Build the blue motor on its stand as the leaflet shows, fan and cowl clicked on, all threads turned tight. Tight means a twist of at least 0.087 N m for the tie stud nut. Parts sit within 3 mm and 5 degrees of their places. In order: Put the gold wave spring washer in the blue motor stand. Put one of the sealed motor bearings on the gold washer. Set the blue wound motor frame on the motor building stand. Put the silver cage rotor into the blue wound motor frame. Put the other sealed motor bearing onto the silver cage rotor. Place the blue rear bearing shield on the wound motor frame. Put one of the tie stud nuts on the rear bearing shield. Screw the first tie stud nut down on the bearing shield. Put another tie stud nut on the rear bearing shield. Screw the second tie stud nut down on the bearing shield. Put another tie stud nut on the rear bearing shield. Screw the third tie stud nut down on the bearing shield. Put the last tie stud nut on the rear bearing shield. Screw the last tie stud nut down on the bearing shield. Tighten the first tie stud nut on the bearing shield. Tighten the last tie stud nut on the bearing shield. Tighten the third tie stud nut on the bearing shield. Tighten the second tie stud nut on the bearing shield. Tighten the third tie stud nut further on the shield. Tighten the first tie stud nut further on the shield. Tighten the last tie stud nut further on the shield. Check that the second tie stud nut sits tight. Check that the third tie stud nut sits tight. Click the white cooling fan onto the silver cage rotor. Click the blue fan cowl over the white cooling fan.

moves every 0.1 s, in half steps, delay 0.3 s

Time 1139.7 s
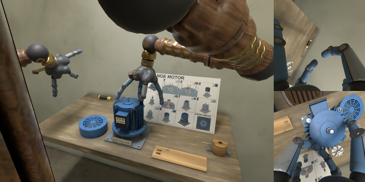C522 R498591443481598497494502600003t500489663i615500677m500512662r384500677e582527369 L396567486506557582411466530024t500522663i644500660m500478663r354500657e298545388

hold
hold
hold
hold
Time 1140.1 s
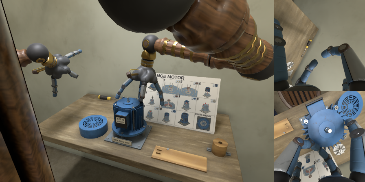C522 R498591443481598497500503600003t500489663i615500677m500511662r384500677e582527368 L396567486506557582411466530024t500522663i644500660m500478663r354500657e298545388

hold
hold
R501498498
hold
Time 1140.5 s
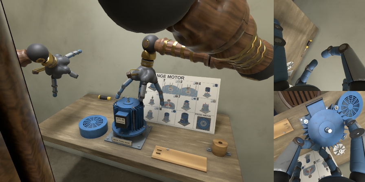C522 R498591443481598497500503600003t500489663i615500677m500511662r384500677e582527368 L396567486506557582411466530024t500522663i644500660m500478663r354500657e298545388

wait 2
Rt500515486m500479482
Rt500503498m500496498
Rt500499500m500501500
Rt500498500m500502500
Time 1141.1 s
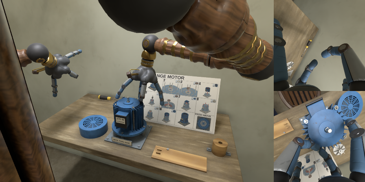C522 R498591443481598497500503600003t500488663i615500677m500511663r384500677e582527368 L396567486506557582411466530024t500522663i644500660m500478663r354500657e298545388

Rt500497500m500503500
Rt500497500m500504500
R501500496t500493500i510500495m500508500r490500495
Rt500493500i519500490m500508501r480500489
Ri523500486m500506501r480500488
Ri516500489r482500488
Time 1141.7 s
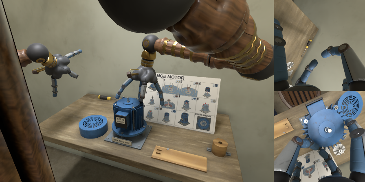C522 R498591444481598497500503600010t500485663i615500677m500514662r384500677e582527368 L396567486506557582411466530024t500522663i644500660m500478663r354500657e298545388

Ri511500491r488500491
Ri508500493r492500494
Rr497500497
Rr498500498
